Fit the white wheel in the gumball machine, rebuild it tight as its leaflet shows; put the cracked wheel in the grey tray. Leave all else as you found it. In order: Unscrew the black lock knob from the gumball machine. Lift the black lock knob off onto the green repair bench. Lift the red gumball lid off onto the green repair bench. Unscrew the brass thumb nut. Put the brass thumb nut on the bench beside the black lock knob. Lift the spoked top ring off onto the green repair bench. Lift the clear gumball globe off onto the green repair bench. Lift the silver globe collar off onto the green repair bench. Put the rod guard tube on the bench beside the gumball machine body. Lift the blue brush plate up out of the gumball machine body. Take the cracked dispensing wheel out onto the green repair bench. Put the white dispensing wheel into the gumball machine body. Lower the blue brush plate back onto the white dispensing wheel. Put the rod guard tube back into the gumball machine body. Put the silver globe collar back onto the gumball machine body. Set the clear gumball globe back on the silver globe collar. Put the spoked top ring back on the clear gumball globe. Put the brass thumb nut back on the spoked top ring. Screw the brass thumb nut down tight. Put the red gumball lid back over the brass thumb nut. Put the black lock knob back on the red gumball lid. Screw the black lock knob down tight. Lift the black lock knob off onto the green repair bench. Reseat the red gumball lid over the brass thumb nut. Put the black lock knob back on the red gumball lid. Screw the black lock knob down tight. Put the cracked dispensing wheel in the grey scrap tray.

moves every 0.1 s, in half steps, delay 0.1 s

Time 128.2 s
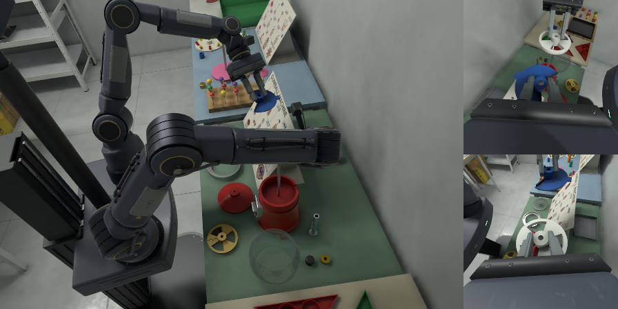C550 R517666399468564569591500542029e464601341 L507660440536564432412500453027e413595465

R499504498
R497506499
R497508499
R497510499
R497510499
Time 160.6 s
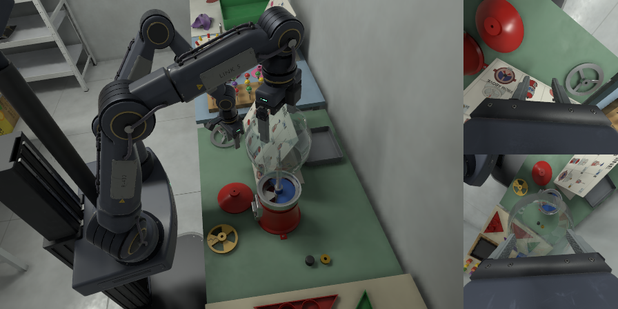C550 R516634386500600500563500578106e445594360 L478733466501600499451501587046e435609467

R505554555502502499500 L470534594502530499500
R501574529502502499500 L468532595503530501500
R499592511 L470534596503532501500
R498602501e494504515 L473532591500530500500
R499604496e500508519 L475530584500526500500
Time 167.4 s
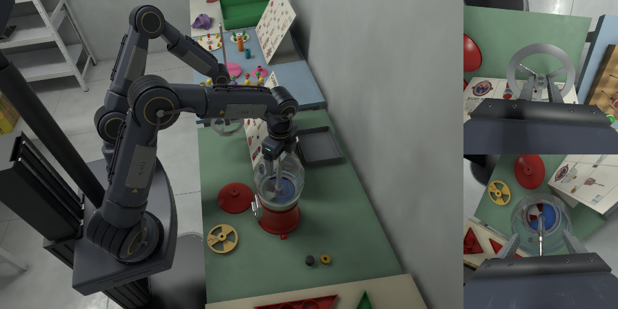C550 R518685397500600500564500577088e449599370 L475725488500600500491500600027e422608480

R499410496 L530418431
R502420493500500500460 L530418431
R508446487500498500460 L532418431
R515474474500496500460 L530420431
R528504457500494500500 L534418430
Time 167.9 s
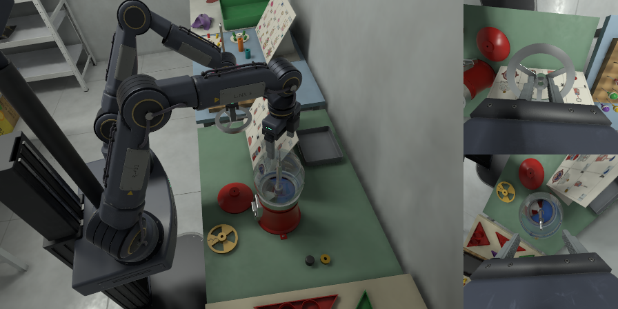C550 R520668395500600500563500578074e448597365 L483703469500600500490500600027e418599470

R541528445500492500473 L532418431
R548544434500490500500 L532418431
R552550428502488499500e544522488 L530420431
R553554426502486499500 L530420431
R552558428499484498500 L531422429
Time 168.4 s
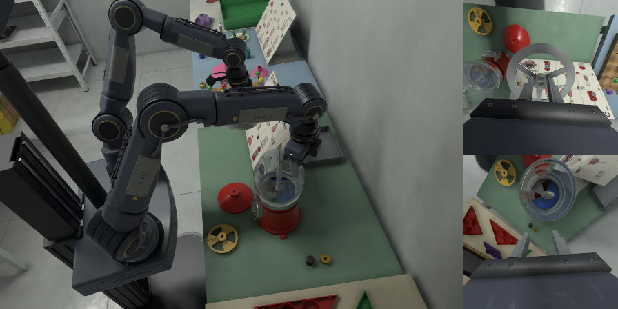C550 R533679377499600501554500584047e458601361 L492681451500600500490500600027e419596462

R547566432499478498500 L536428423
R543572438500472500500 L536436419
R539580445500466500500 L539444414
R533586453499460498500 L540454411
R527592462499454498500 L543464406
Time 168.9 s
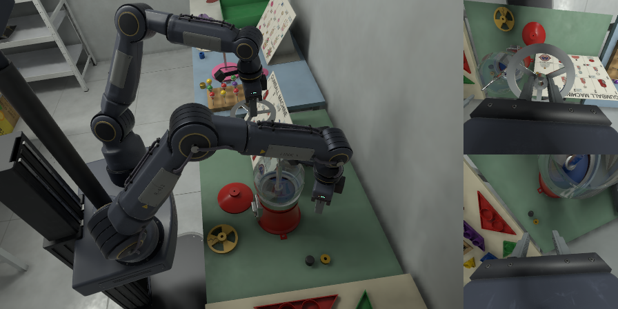C550 R545700362500600500529500596047e472611355 L503665429500600500490500600027e428598452

R523596467499450498500 L544474403
R517598475500446500500 L544484403
R511600482500444500500 L543492406
R510604484501442497500 L538502416
R510602484501440497500 L530510431
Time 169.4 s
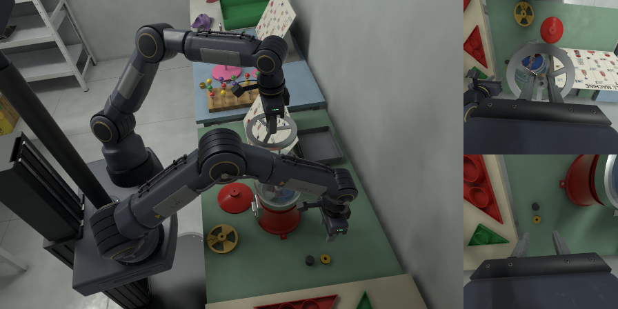C550 R550728355500600500478500598047e484626350 L515662403500600500490500600027e443607434

R510598484499442498500 L517524456
R510600486500444500500 L509536476
R507586489500458500500 L503532495
R502568493499474498500 L498522501
R499542498499486498500 L496510501
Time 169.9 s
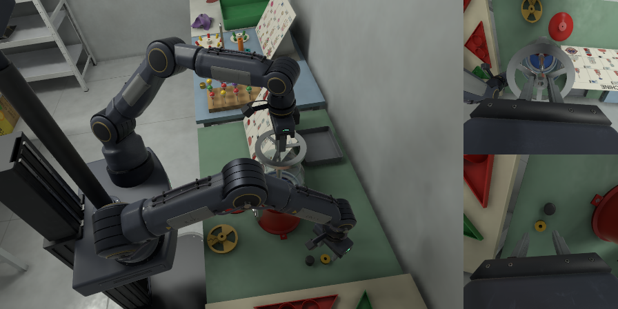C550 R553752351500600500440500580047e493642346 L518670397500600500490500600027e447610430

R498524501
hold
hold
L497496503
R498498501
hold
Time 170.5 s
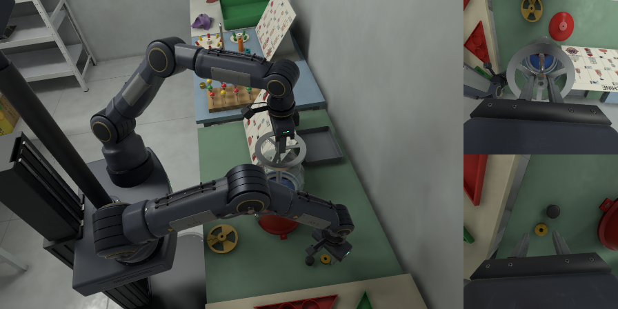C550 R553756351500600500438500578047e493645345 L518670397500600500490500600027e447610430

hold
L495498504
hold
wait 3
L496500501
L497502503500498500500
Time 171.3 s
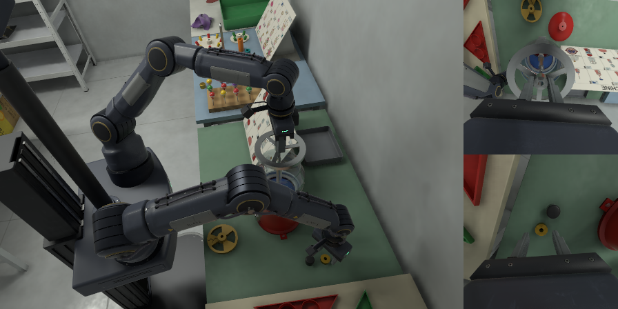C550 R553756351500600500438500578047e493645345 L518670397500600500490500600027e446610431

L497506503
L496508501
L496510501
L496510501
L497508503
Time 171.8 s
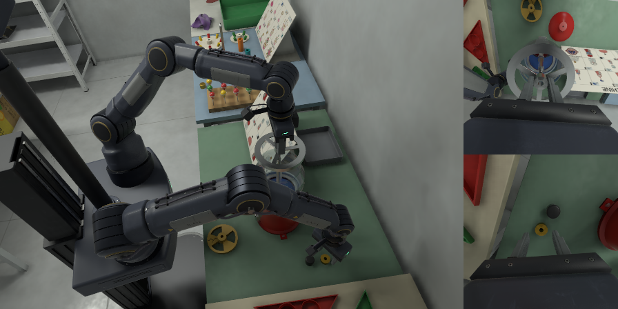C550 R553756351500600500438500578047e493645345 L518673397500600500490500599027e447610431

L497508503
L496508501
L496510501
L498510501
L498510501
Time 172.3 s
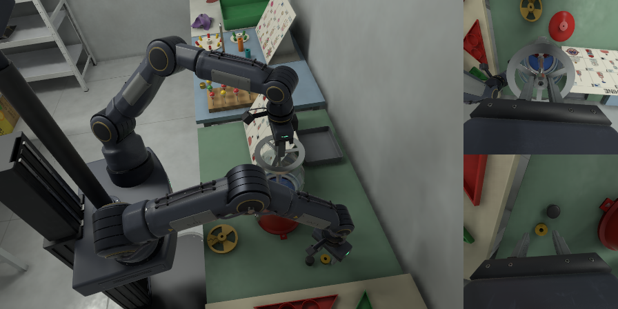C550 R553756351500600500438500578047e493645345 L518676397500600500490500599027e447611431

L496508501
L497508503
L497508503
L496510501
L498508501
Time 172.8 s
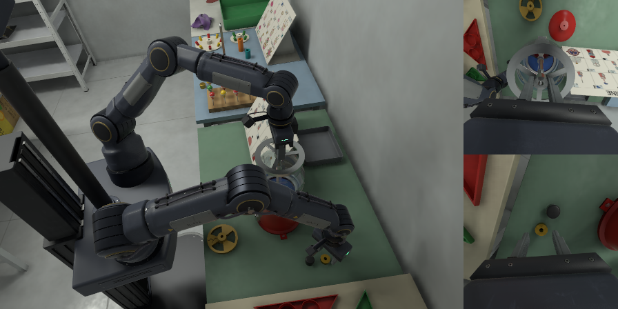C550 R553756351500600500438500578047e493645345 L518679398500600500490500599027e447611432

L498508501
L496508501
L496508501
L496504501
hold
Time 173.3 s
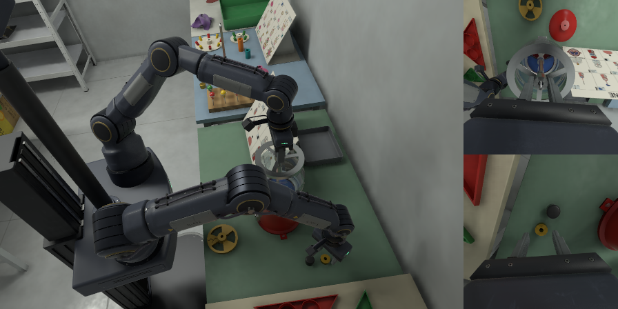C550 R553756351500600500438500578047e493645345 L518682398500600500490500599027e448611432

hold
hold
R498514501500496500500 L498506501
R499530503500492500500 L498516501e511512507
R497536503 L498522501e511512507
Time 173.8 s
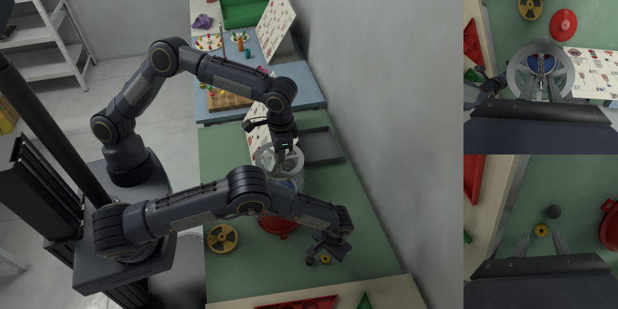C550 R553759351500600500435500576047e494648345 L518684397500600500490500599027e448612432

R496532501499496498500 L497520503
R497526499 L496518501
R498518501 L496514501
R498508501
hold
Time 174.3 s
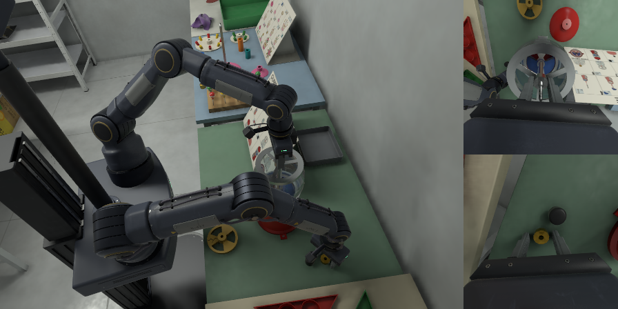C550 R553766351500600500434500575047e495653346 L518688397500600500490500599027e449613433

L498498501
R498496501500500500460 L498498501
R498496501500500500460
R498498501500500500460
hold
R498498501500500500460
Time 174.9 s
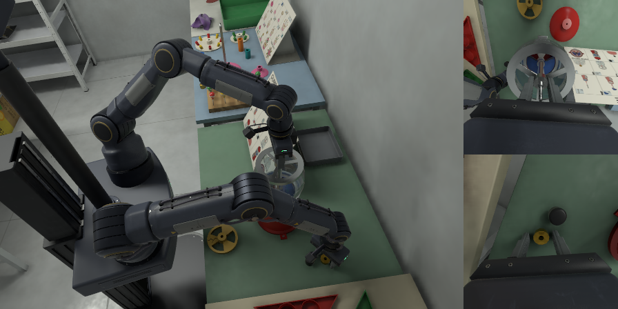C550 R553766351500600500434500575038e495653345 L518688397500600500490500599027e449613433

R498498501500500500470
hold
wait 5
R497496503
hold
hold
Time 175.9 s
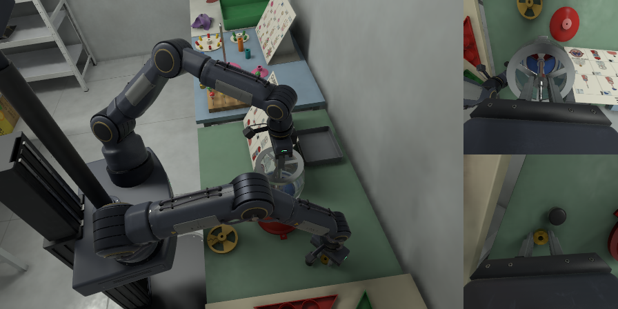C550 R553766352500600500434500575029e495653346 L518688397500600500490500599027e449613433

hold
R498482501 L496498501500500500519
R498466501e495478504
R498442501500498500500e489460506
R497426503500494500500
R492414507500482500500
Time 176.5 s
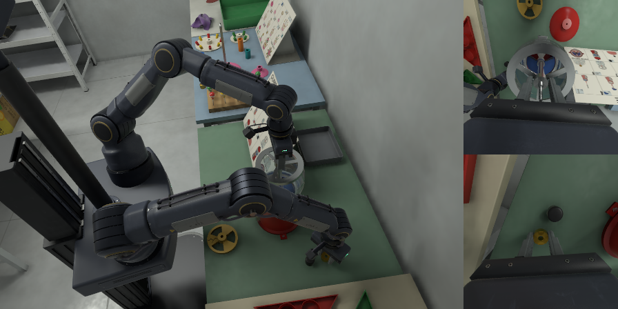C550 R553757352500600500433500575029e493644346 L518688397500600500490500599046e449613433

R487408513500466500500 L498496501
R483414518500450500500 L498480501
R481418525498438501500 L498458501
R481424525498436501500 L496430501
R479424526500434500500 L494414502500500500510
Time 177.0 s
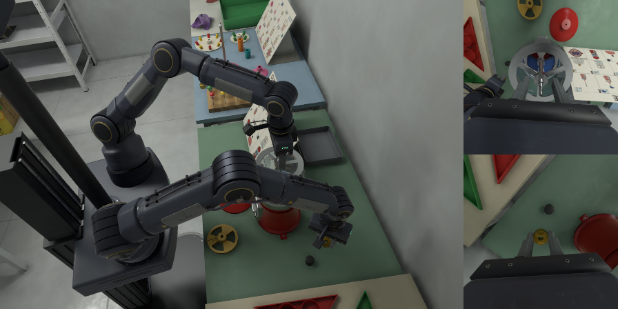C550 R549734356500600500409500540029e486627344 L518682397500600500490500599046e448612432

R478428524500434500500 L491420505500502500500
R479426526500434500500 L484438509500506500500
R479424526500434500500 L466468518500512500500
R478424524500434500500 L446496528500518500500
R478424524500432500500 L426518539500524500500
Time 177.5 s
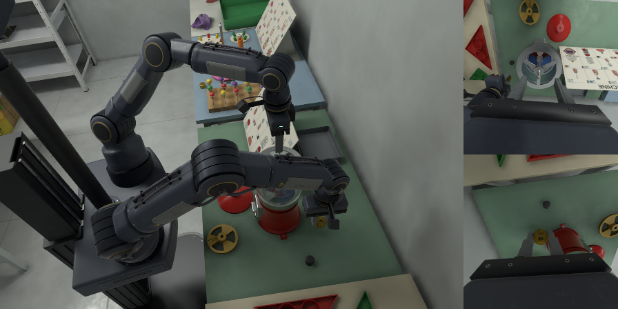C550 R544715363501600500402501479029e478615339 L513667400500600500496500600056e441605437

R479428526498434501500 L417536542500530500500
R479426526500434500500 L415552543500536500500
R479424526500434500500 L421566541500538500500
R480426523500434500500 L433578533501538502500
R481426525500432500500 L444588527501538502500
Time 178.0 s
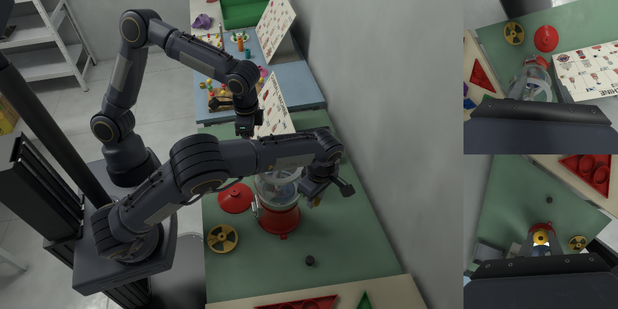C550 R539695369500600500433500426029e472608336 L492680411501600500527500596056e428597450

R481426525500432500500 L458596520500536500500
R479428526500434500500e484484503 L468600517500534500500
R476428529500434500500 L473606513500534500500
R469432535500434500500 L478606509500532500500
R462438544500434500500 L480608509500532500500
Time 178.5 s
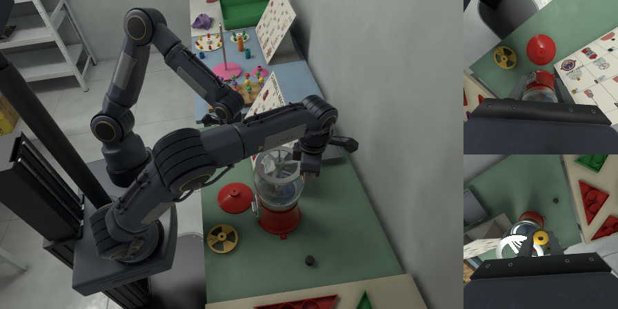C550 R533676377500600500489500401029e467604335 L483708415500600500557500582056e434602453

R455446555500436500500 L480608509500534500500
R451460562498446501500 L480606511499534498500e555552501
R448474567500456500500 L480604511499532498500
R455490557500468500500 L485588507500522500500
R465502541500480500500 L489568504500514500500
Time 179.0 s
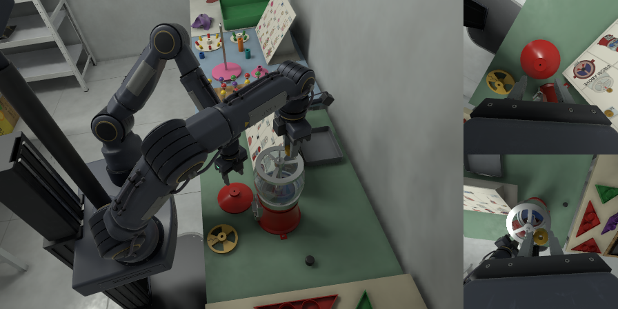C550 R522665392501600500539500408029e464601339 L478737418500600500579500562056e449616451

R475516527501488502500 L494546500499508498500
R485526513 L496526501
R493522504 L499512498
R496516501 L500502500
R498508501
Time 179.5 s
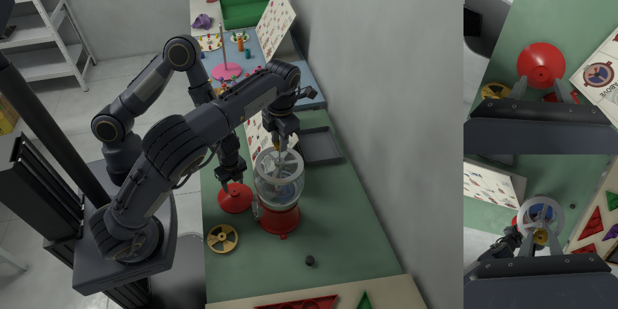C550 R517670397500600500546500411029e464602340 L478746418500600500582500558056e453620449

hold
hold
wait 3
L499500498
R497498499
hold
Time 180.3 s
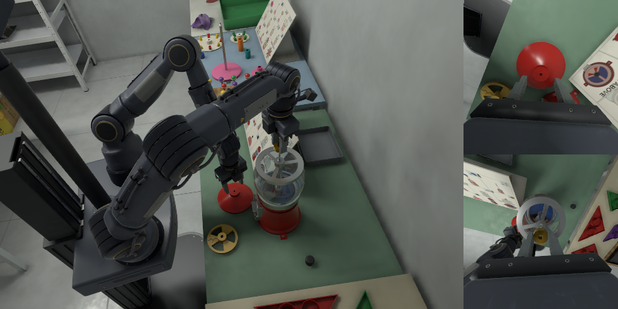C550 R518671397500600500546500411029e464602340 L478746418500600500582500558056e453620449

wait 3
R500500500
R500504500
R500508500
R498510501
R497510499
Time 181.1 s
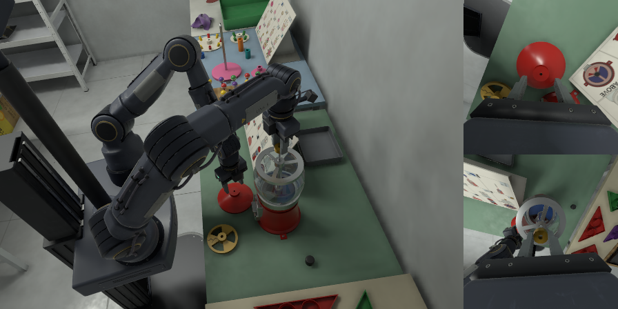C550 R518672397500600500546500411029e465602340 L478746418500600500582500558056e453620449

R497510499
R497510499
R498510501
R498510501
R498508501
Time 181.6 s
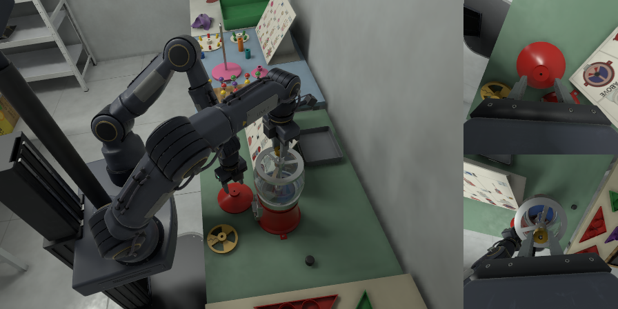C550 R518676397500600500546500411029e466603340 L478746418500600500582500558056e453620449

R497508499
R497510499
R497510499
R498508501
R498508501
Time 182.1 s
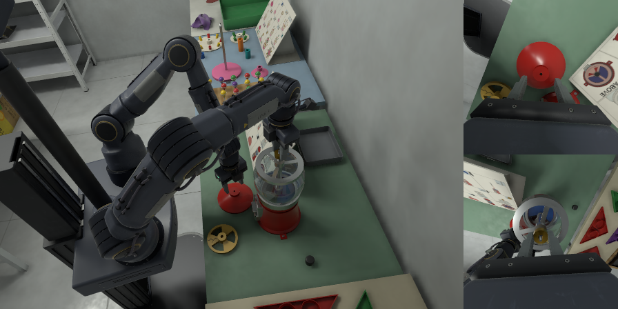C550 R518679397500600500546500411029e466603340 L478746418500600500582500558056e453620449

R498510501
R497510499
R497510499
R497510499
R498510501
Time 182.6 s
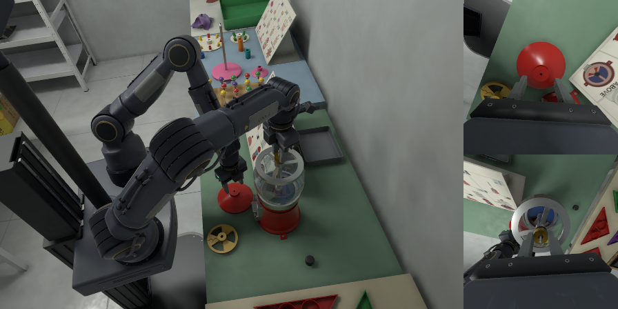C550 R518682397500600500546500411029e467604341 L478746418500600500582500558056e453620449

R498506501
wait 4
R498500501
hold
R498502501
hold
hold
R498498501
hold
hold
hold
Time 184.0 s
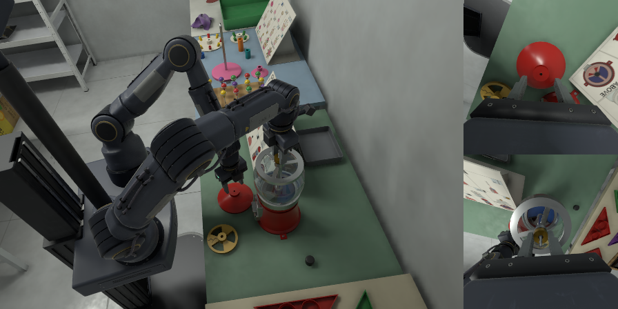C550 R518683397500600500546500411029e467604341 L478746418500600500582500558056e453620449

R498500501499544498500
R498502501499590498500
R498502501500608500500
R498502501500606500500
R498502501500608500500
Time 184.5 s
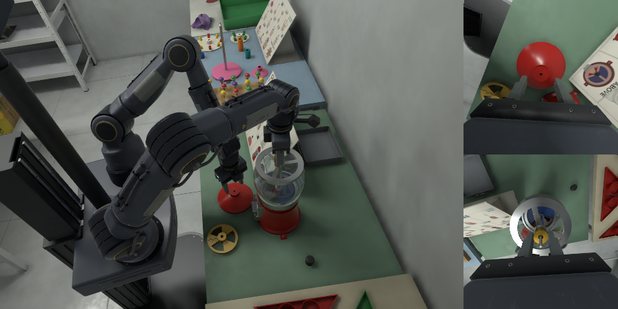C550 R518683397500600500475500403029e465602344 L478746418500600500582500558056e453620449

R498502501500610500500
R498502501500610500500
R498502501500608500500
R498502501500608500500
R498502501500608500500
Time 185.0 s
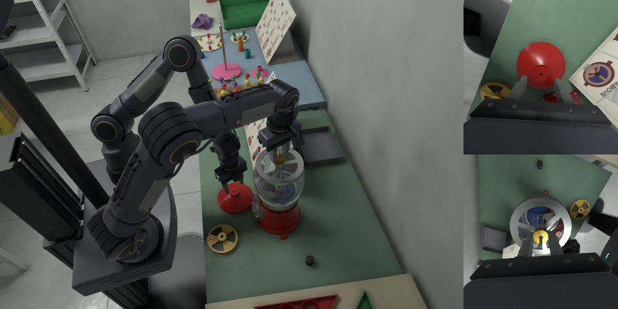C550 R518683397500600500408500460029e462600348 L478746418500600500582500558056e453620449

R498502501500610500500e485496530
R498502501500610500500
R498502501500610500500
R498502501500608500500
R498502501500608500500
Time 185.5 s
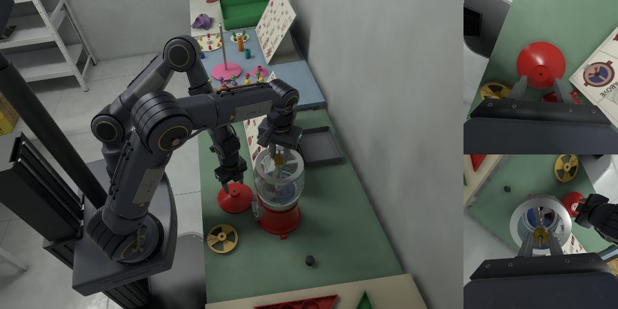C550 R518683397500600500424500565029e456599355 L478746418500600500582500558056e453620449

R498502501500610500500
R498502501500608500500
R498502501500608500500
R498502501500610500500e485502537
R498502501500608500500
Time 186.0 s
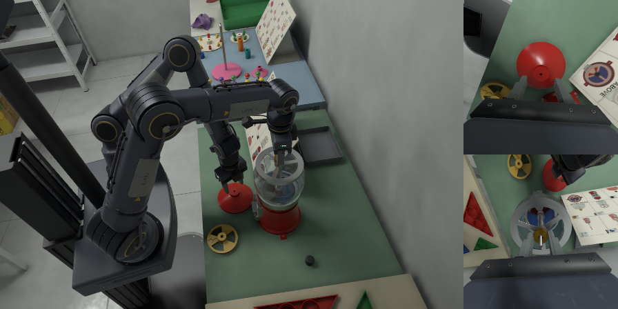C550 R518683397500600500515500599029e452598363 L478746418500600500582500558056e453620449

R498502501500610500500
R498502501500610500500
R498502501502610499500
R498502501502608499500
R498502501500608500500
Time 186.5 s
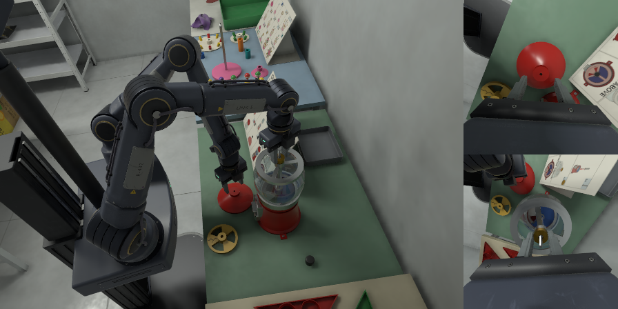C550 R518683397500600500588500547029e449599369 L478746418500600500582500558056e453620449

R498502501500606500500e487516542
R498502501500608500500
R498502501500608500500
R498502501500610500500
R498504501500602500512
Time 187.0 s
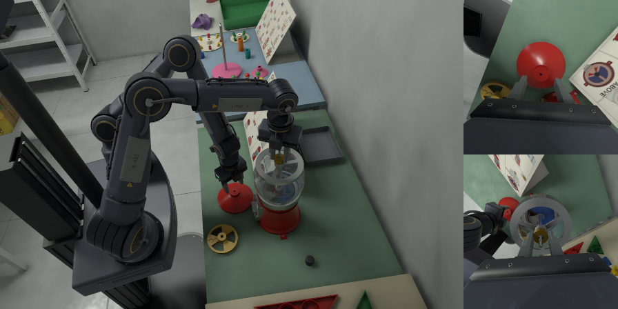C550 R518683397500600500582500442029e444603381 L478746418500600500582500558056e453620449

R498502501500564500500
R498502501500514500500
R500504500500460500500
R497500499500416500500
R497498499500398500500
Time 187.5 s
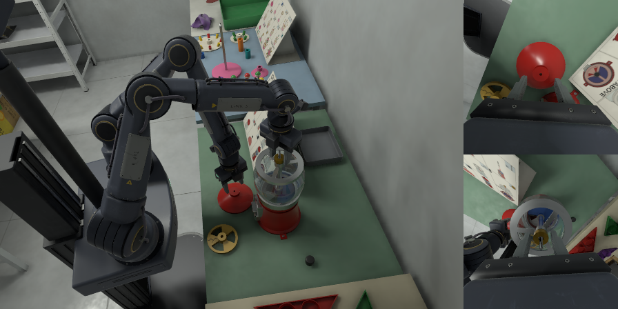C550 R518684398500600500583500445041e445603380 L478746418500600500582500558056e453620449

R497498499500394500500
R497500499500396500500
R497500499500398500500
R497498499500396500500e515494474
R497498499500394500500
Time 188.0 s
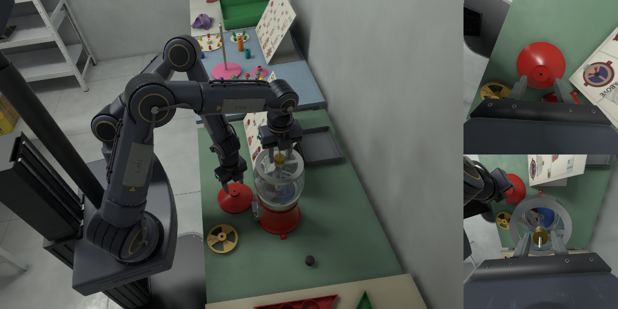C550 R518684397500600500592500540041e448600371 L478746418500600500582500558056e453620449

R497500499502398499500
R499500498500398500500
R497500499500396500500
R498500501500394500500
R497498499500396500500
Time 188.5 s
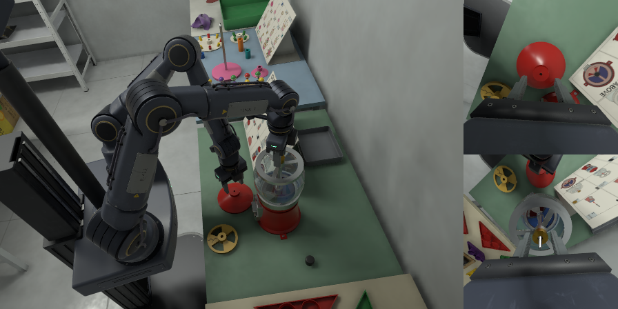C550 R518684397500600500519500598041e452598363 L478746418500600500582500558056e453620449

R497498499500394500500
R497500499500396500500
R497500499500396500500e515504482
R498500501500396500500
R498498501500394500500
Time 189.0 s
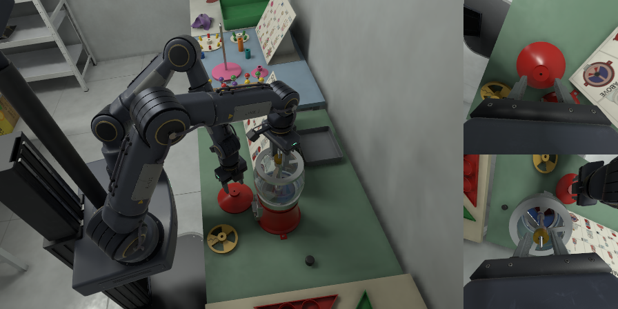C550 R518685398500600500428500570041e457599356 L478746418500600500582500558056e453620449

R497498499500396500500
R497500499500396500500
R497500499500398500500
R498500501500396500500
R498500501499396498500
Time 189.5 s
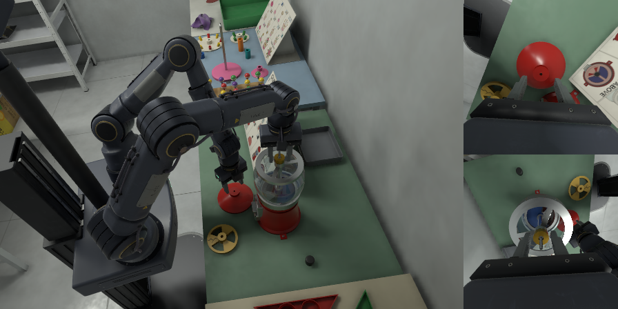C550 R518685397500600500402500480041e461600350 L478746418500600500582500558056e453620449

R497500499502394499500
R497498499500398500500
R497498499500396500500
R498500501500396500500
R498500501500402500479e511508490
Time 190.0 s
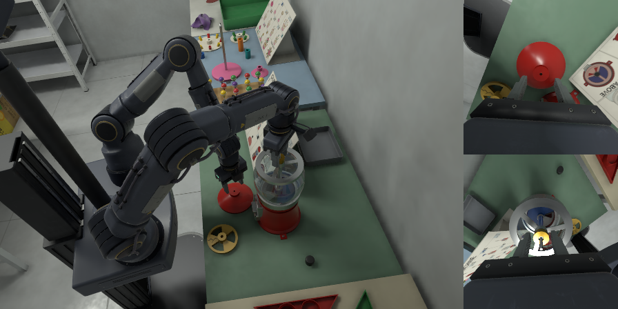C550 R518685397500600500463500407041e465603344 L478746418500600500582500558056e453620449

R498500501500442500500
hold
hold
R497498499
hold
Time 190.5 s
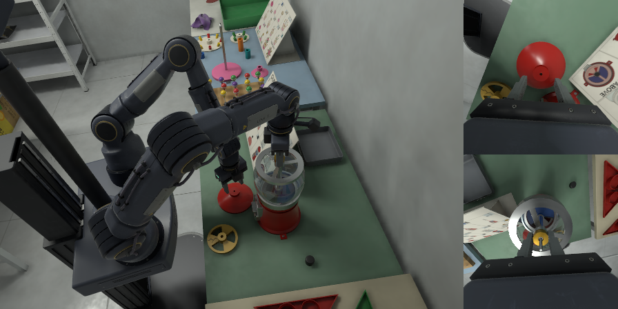C550 R518685397500600500488500401029e466603344 L478746418500600500582500558056e453620449

hold
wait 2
R498498501500544500500
R498498501500588500500
R498498501499604498500
R498498501499604498500
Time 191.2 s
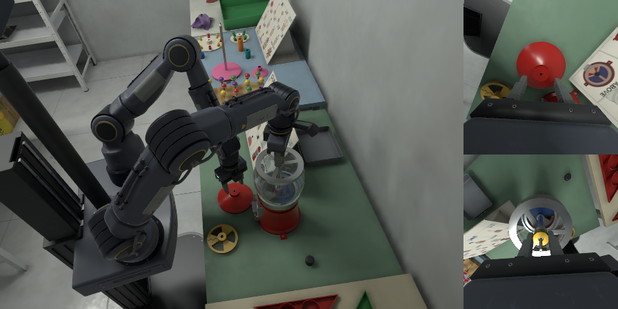C550 R518685397500600500449500414029e464602346 L478746418500600500582500558056e453620449

R499498503500604500500
R499498503500604500500
R499498503499606498500
R499498503500604500500
R499498503500604500500
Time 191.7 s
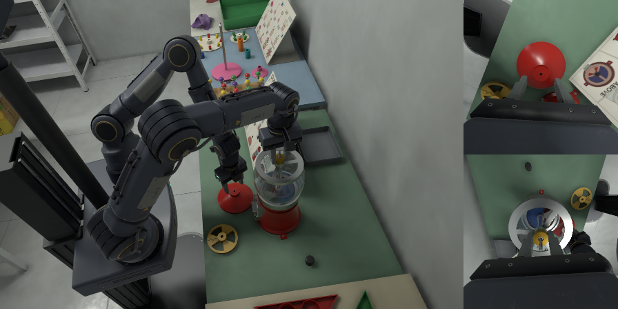C550 R518685397500600500400500495029e460600351 L478746418500600500582500558056e453620449

R499498503500604500500
R499498503500602500500e483496531
R501498502500604500500
R501498502500606500500
R501498502500608500500
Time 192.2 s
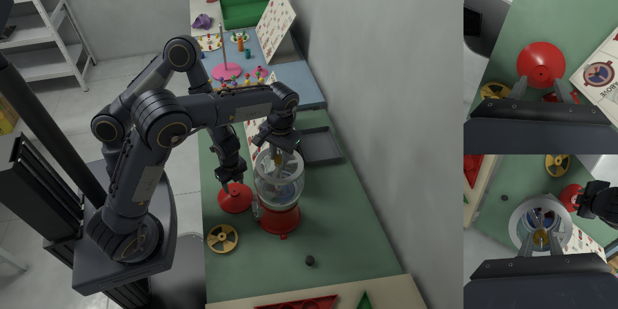C550 R518685397500600500440500580029e456599358 L478746418500600500582500558056e453620449

R501498502500604500500
R501498502500606500500
R501498502500606500500
R500498500500606500500
R500498500500604500500
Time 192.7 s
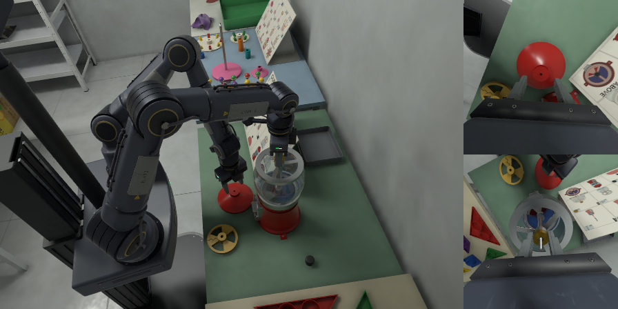C550 R518685397500600500534500594029e452599365 L478746418500600500582500558056e453620449

R500498500500604500500
R500498500500604500500e486510540
R500498500500604500500
R500498500500604500500
R500498500500604500500
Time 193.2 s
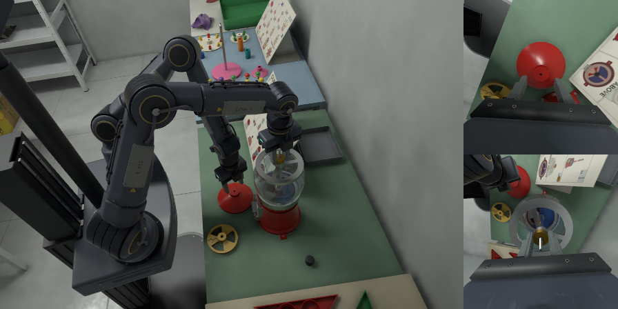C550 R518685397500600500594500534029e448600372 L478746418500600500582500558056e453620449

R500498500500604500500
R500498500500606500500
R500498500500606500500
R498498501500600500512
R498498501500562500500
